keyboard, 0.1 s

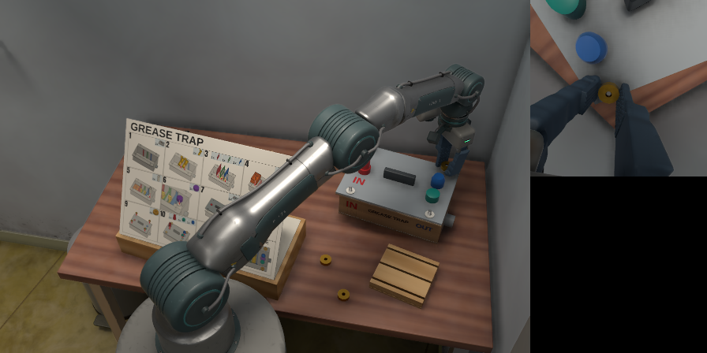R 400 1060 1051, 0 100 0, -40 0 92, 27. Base. Camera 1197, -4 72 69, 100 6 0

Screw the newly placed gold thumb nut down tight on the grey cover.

> w1 z15
